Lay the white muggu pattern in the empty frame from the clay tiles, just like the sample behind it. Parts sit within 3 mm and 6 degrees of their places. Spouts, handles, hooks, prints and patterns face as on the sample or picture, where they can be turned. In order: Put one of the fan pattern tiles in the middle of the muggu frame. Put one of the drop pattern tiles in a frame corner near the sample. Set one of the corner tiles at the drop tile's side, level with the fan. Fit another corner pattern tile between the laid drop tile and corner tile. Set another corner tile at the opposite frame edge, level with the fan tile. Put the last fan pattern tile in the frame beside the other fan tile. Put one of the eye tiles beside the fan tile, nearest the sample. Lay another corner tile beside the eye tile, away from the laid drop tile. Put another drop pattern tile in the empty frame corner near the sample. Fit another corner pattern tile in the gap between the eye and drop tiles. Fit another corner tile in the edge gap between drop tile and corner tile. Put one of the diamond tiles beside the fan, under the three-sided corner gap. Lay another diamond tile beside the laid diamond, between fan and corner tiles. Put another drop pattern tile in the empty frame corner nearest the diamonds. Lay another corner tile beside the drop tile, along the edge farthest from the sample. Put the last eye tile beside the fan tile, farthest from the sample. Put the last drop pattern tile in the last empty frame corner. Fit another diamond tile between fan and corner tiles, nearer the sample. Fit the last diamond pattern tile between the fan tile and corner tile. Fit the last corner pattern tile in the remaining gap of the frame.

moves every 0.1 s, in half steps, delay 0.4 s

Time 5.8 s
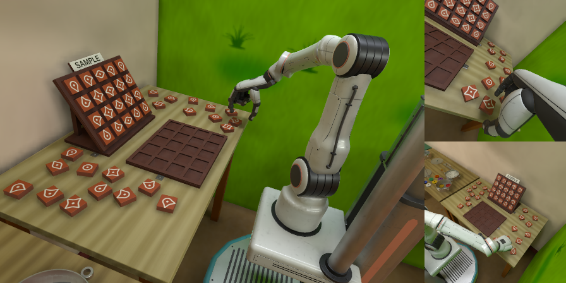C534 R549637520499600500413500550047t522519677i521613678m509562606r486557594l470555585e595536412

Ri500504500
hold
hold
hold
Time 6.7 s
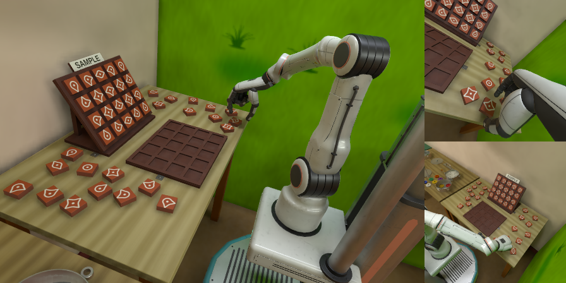C534 R548637520498600501414498550043t522522676i522611678m509562605r486557594l470555585e595536412

hold
R501500499
hold
hold
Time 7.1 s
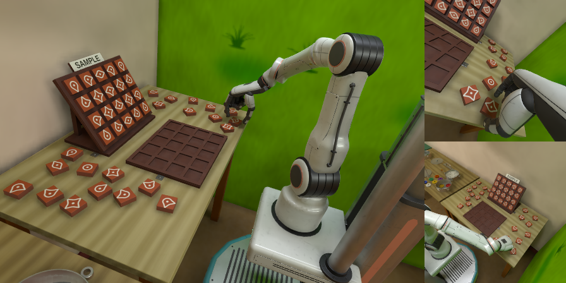C534 R546644521500600501413499550042t522523676i522610678m509562605r486557594l470555585e594536417

R500502497
R501504499
R500506500
R500506500
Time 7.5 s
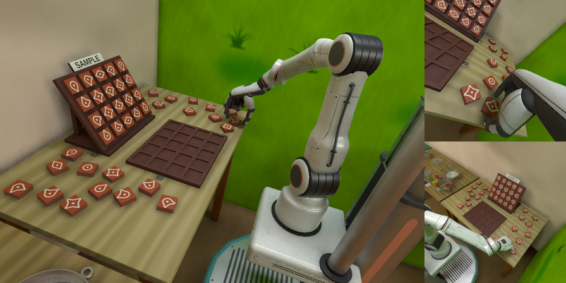C534 R546645521499600501413499550042t522523676i522610678m509562605r486557594l470555585e594536417

R500506497
R500506497
R500506500
R500506500
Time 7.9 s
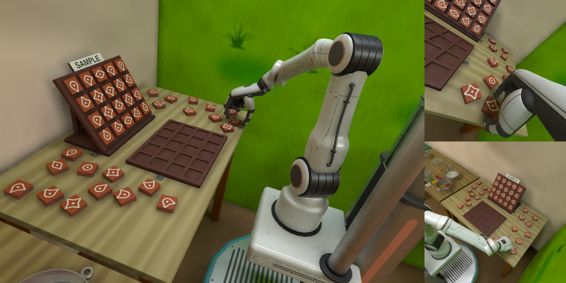C534 R546646522499600501413499550042t522523676i522610678m509562605r486557594l470555585e594536417

R500506500
R500498500
Rt499500501
hold
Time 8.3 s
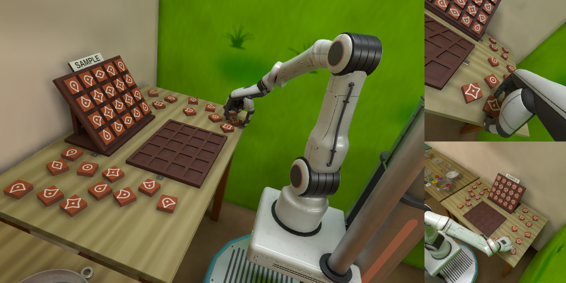C534 R546647521499600501413499550042t522523676i522610678m509562605r486557594l470555585e594536418

hold
hold
hold
R500496500500502500500t500503499i500499500
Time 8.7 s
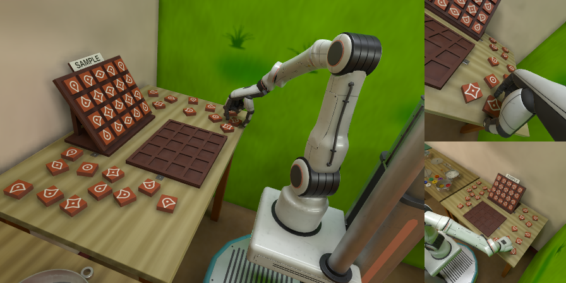C534 R546647522499600501413499550042t521523677i522610678m509562605r486557594l470555585e594536418

R497492503501504501500
R497492503t500510499i500492500m500500498r500500498l500501499
Rt501518498i501483498m500499495r500500496l500500497
Rt500500501i499500500m500500501r500500501l500500501
Rt500494501i500504501r500500502l500500501
Rt499491501i499506501
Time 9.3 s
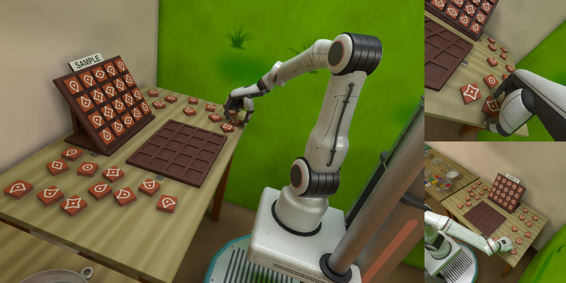C534 R546646522499600501414498551038t521526676i522609678m509562605r486557594l470555585e594536418

Rt500496500i500501500
Rt500499500
hold
Rt500504500i500497500
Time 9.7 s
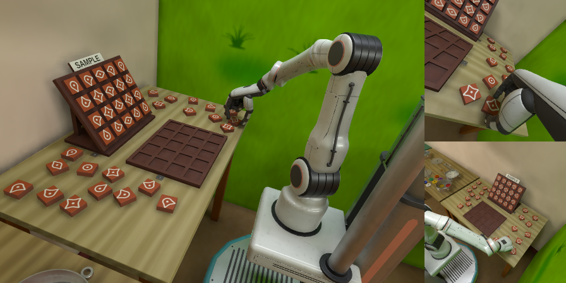C534 R546646522499600501414498551034t522529677i522606678m509562605r486557594l470555584e594536418

Rt500510500i500492500
R497498500501498501500t500513500i500488500
Rt500512500i500488500
R500500500500498500500t500501499i500498499
R500500500500496500500t501505498i501494498m500500497r500500498l501500498
Rt501510497i501489497m500499495r500500496l501501496
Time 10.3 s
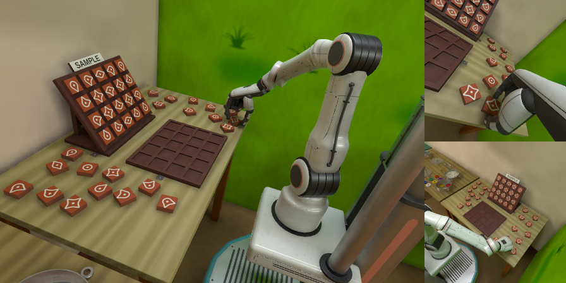C534 R546646522499600501414498551031t521530677i522604678m509562606r486557594l470556584e594536418

R500498497500498500500t501513497i501488497r500500496
R500494497500498500500m500500495r500500496l501501496
R501474499i501488498m500500495r500500496l501501497
R500452494r500500496l501501497
